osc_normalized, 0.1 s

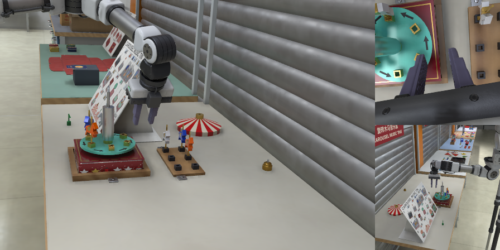R 735 -84 137, -6 40 -91, 99 13 0, 32. Base. Camera 496 -1214 509, 29 90 -31, 96 -28 7

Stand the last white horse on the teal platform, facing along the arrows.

[0.115, 0.064, -0.039, 0.003, -0.003, -0.039, 0.42, 0.000, 0.000, 0.000]
